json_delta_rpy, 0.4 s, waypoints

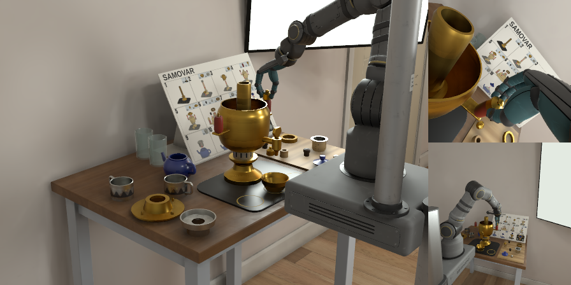R 495 -157 234, -1 1 -100, 100 2 -1, 17, tips 12 25 104, 20 54 105, 5 55 105. Base. Camera -581 1220 730, 64 -68 -35, -73 -68 -1

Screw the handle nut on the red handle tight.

{"arm": {"position": {"x": 0.1, "y": -0.1, "z": 1.3}, "rotation": {"roll": 0.0, "pitch": -0.7, "yaw": -9.6}, "grip": 0.02, "thumb": {"thumb_x": 1.8, "thumb_y": 10.3, "thumb_z": -2.4}, "index": {"index_x": -1.0, "index_y": -5.5, "index_z": -1.4}, "middle": {"middle_x": 0.0, "middle_y": -6.7, "middle_z": -2.3}}, "base": {"forward": -0.3, "left": 0.8, "turn_left": 0.0}}
